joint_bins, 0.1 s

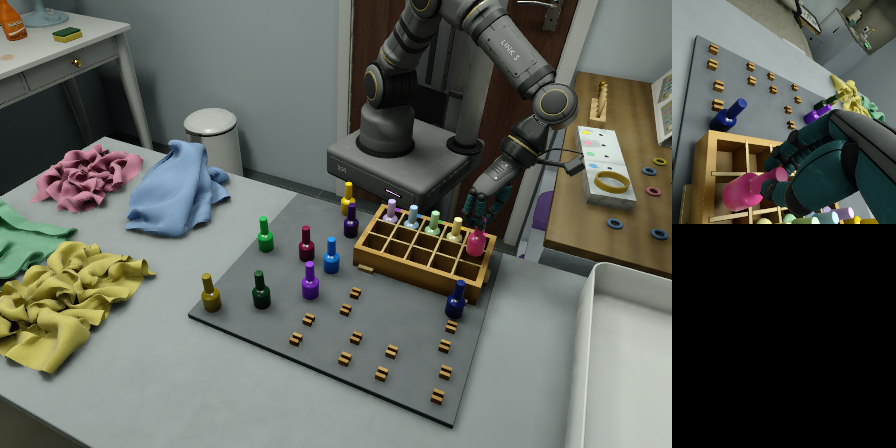R joints -63 23 10 95 -43 74 114, 293 371 922, 0 0 -100, 91 -41 0, 7, tips 12 28 104, 21 46 105, 5 49 105. Torso joints 472. Base. Camera 948 589 1439, -59 -50 -64, -65 76 1

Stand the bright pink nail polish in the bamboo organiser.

127 130 127 130 125 126 133 0 128 128 128 128 128 128 128 128 128 128 128 128 128
